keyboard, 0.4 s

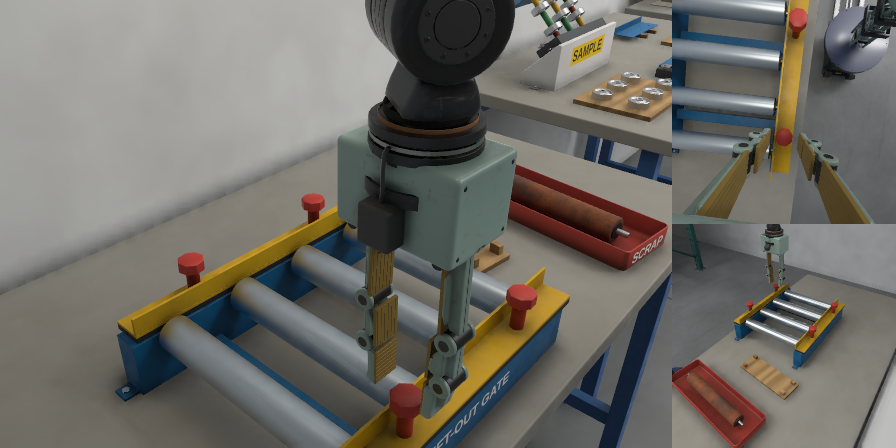R 67 437 458, 0 100 0, 72 0 -70, 54. Base. Camera 611, 0 51 86, 100 1 0

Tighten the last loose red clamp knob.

> d18 r21 w20 q33
